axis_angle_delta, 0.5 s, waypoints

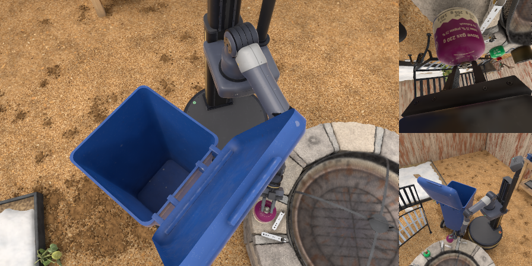R 649 -3 137, 69 -34 -64, 44 90 -1, 32. Camera 781 -336 1555, -40 8 -91, 26 97 -3

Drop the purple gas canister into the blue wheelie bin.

position: -4.8 3.7 19.4; rotation: -0.06 0.71 0.70 10.8; gripper: 0.0
